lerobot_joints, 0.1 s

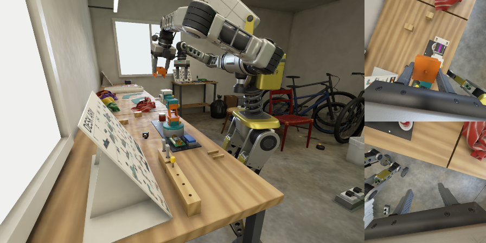R joints 91 86 -69 117 -80 109 -15, 330 -390 267, 0 0 -100, 74 -68 0, 64. L joints 112 18 -90 90 -77 77 12, 461 -35 327, 23 -28 -93, -88 -46 -8, 52. Torso joints 437. Base. Camera 405 864 352, -6 -95 -32, -100 6 -1
{"right_j1.pos": 90.9, "right_j2.pos": 86.0, "right_j3.pos": -69.3, "right_j4.pos": 116.5, "right_j5.pos": -80.1, "right_j6.pos": 109.0, "right_j7.pos": -15.1, "right_grip.pos": 58, "left_j1.pos": 112.3, "left_j2.pos": 17.5, "left_j3.pos": -89.5, "left_j4.pos": 90.4, "left_j5.pos": -77.1, "left_j6.pos": 77.3, "left_j7.pos": 11.5, "left_grip.pos": 48, "t1.pos": 436.7, "forward.pos": 0.0, "left.pos": 0.0, "turn_left.pos": 0.0}

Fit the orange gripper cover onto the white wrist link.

{"right_j1.pos": 90.9, "right_j2.pos": 86.0, "right_j3.pos": -69.3, "right_j4.pos": 116.5, "right_j5.pos": -80.0, "right_j6.pos": 108.9, "right_j7.pos": -15.2, "right_grip.pos": 58, "left_j1.pos": 110.4, "left_j2.pos": 5.2, "left_j3.pos": -88.8, "left_j4.pos": 76.4, "left_j5.pos": -73.6, "left_j6.pos": 80.4, "left_j7.pos": 6.5, "left_grip.pos": 39, "t1.pos": 436.6, "forward.pos": 0.0, "left.pos": 0.1, "turn_left.pos": 0.0}
